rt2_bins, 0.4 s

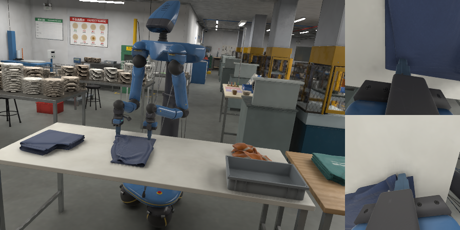R 423 11 15, 0 0 -100, -79 -61 0, 0. L 282 204 17, 0 0 -100, 61 -79 0, 0. Base. Camera 1501 1622 687, -69 -68 -25, -71 70 8

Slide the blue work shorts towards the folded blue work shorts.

0 128 128 133 128 128 128 251 129 129 132 129 127 127 255 128 128 128
